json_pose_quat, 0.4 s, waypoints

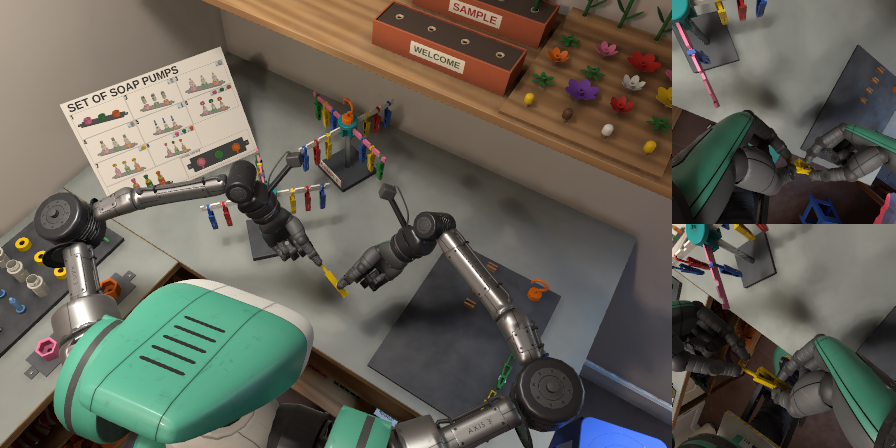R 404 -69 223, -76 56 -33, 51 20 -84, 2, tips 15 36 124, 15 61 125, 7 45 63, -10 43 56, -22 42 51. L 422 -7 248, -37 -81 -45, -49 -23 84, 0, tips 15 -35 124, 16 -57 125, 6 -44 67, -10 -40 59, -21 -39 53. Base. Camera -103 -246 1181, 54 20 -82, 35 -94 0
{"right": {"position": [0.404, -0.069, 0.223], "rotation": [0.564, -0.618, -0.531, 0.133], "gripper": 0.002, "thumb": [0.015, 0.036, 0.124], "index": [0.015, 0.061, 0.125], "middle": [0.007, 0.045, 0.063], "ring": [-0.010, 0.043, 0.056], "little": [-0.022, 0.042, 0.051]}, "left": {"position": [0.422, -0.007, 0.248], "rotation": [0.525, 0.785, -0.327, -0.020], "gripper": 0.000, "thumb": [0.015, -0.035, 0.124], "index": [0.016, -0.057, 0.125], "middle": [0.006, -0.044, 0.067], "ring": [-0.010, -0.040, 0.059], "little": [-0.021, -0.039, 0.053]}, "base": [0.000, 0.000, 0.000]}

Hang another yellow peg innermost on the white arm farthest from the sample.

{"right": {"gripper": 0.006, "thumb": [0.015, 0.033, 0.124], "index": [0.015, 0.063, 0.125]}, "left": {"gripper": 0.001, "thumb": [0.016, -0.047, 0.120], "index": [0.018, -0.046, 0.121], "middle": [0.007, -0.045, 0.063], "ring": [-0.011, -0.042, 0.057], "little": [-0.021, -0.040, 0.052]}}
